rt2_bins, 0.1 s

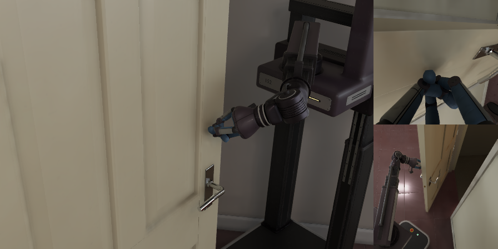R 641 118 1206, 46 -75 -47, 24 62 -75, 32, tips 0 30 95, -17 -5 124, 15 -19 107. Camera 1500 954 1875, -60 -65 -47, -74 67 1

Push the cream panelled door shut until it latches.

0 129 121 128 128 128 128 225 128 128 128 127 128 128 130 128 129
